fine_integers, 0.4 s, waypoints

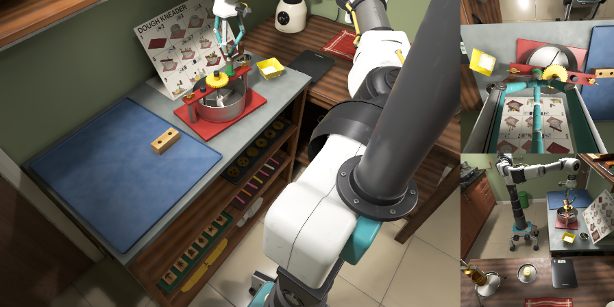R 591 -465 1061, 2 0 -100, 53 85 1, 0, tips 0 -5 199, 3 2 199, -5 2 199. Base. Camera -32 250 1677, 42 -47 -78, -78 -63 -5
59056,-46536,106097,8608,30031,160,0,0,-463,19865,270,193,19874,-511,204,19894,0,0,0

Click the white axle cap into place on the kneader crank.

59021,-46768,107693,8656,30165,136,3287,0,1489,19089,-2400,-1395,18519,2162,-1245,18539,-19,-3,2
